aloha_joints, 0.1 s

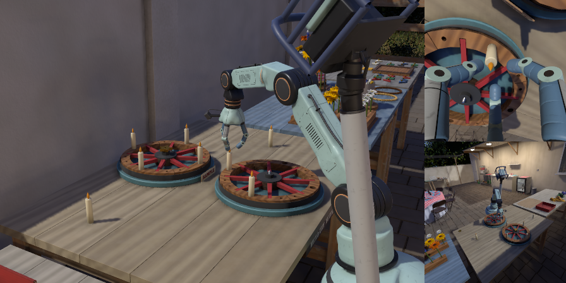R joints 32 30 65 6 75 57, 500 -301 150, 2 -1 -100, 0 -100 1, 38, tips 0 -26 147, 23 13 146, -24 14 146. Torso joints 158. Base. Camera -212 1168 753, 45 -83 -34, -88 -48 1
[0.559, 0.518, 1.134, 0.113, 1.302, 0.995, 0.27, 0.000, -0.026, 0.147, 0.023, 0.013, 0.146, -0.024, 0.014, 0.146, 0.158, 0.000, 0.000, 0.000]

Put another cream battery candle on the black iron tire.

[0.616, 0.552, 1.047, 0.079, 1.331, 0.952, 0.28, 0.000, -0.028, 0.147, 0.024, 0.014, 0.146, -0.024, 0.014, 0.146, 0.158, 0.000, 0.000, 0.000]
